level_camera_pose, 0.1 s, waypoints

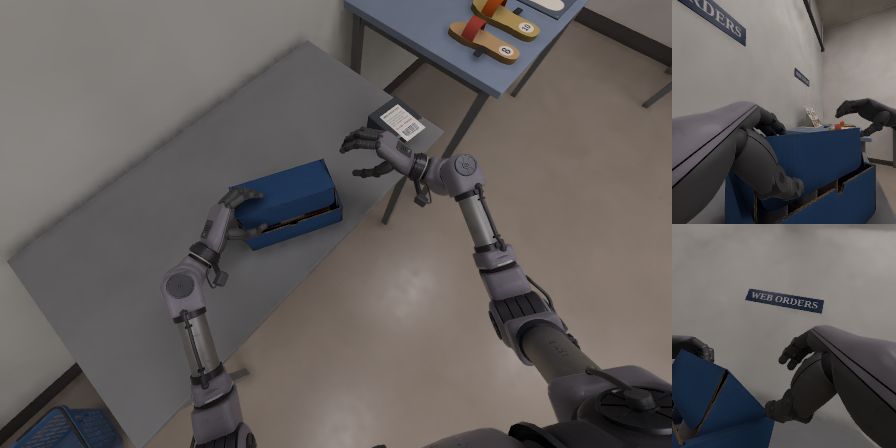R 38 582 388, -87 48 11, -41 -82 40, 56, tips 15 11 124, 24 82 125, 5 82 126, -14 83 122, -36 83 110. L -180 621 274, 68 53 51, 12 60 -79, 58, tips 15 -9 125, 24 -82 125, 5 -82 125, -14 -84 122, -36 -84 109. Base. Camera 758, 0 93 36, 100 0 0
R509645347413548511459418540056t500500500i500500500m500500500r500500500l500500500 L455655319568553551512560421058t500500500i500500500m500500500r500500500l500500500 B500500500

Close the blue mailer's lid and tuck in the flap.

R509645347413549511459418541056i500499500 L455656318569554549512558419043t498496500r500503500l501503500
